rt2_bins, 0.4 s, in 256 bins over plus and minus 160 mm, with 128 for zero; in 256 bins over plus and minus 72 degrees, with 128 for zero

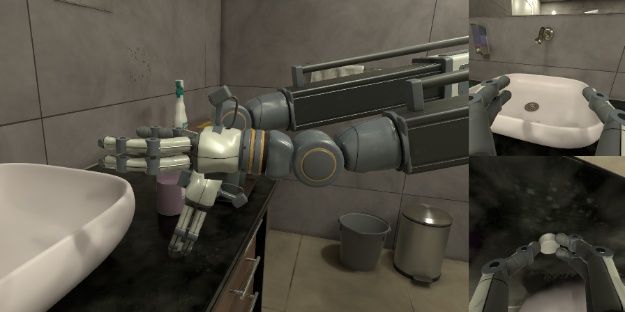R 796 -6 25, 35 7 -93, -4 100 6, 19, tips 0 -17 145, 12 19 146, -12 20 147. L 840 120 246, 100 -6 4, -6 -100 -1, 104, tips 0 61 145, 12 -60 146, -12 -60 146. Camera 699 568 356, 0 -96 -27, -100 -1 3

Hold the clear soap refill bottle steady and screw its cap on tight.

0 86 97 129 128 128 128 247 128 128 128 128 129 129 128 129 128 128 128 128 128 128 128 46 128 128 128 128 128 128 128 128 128
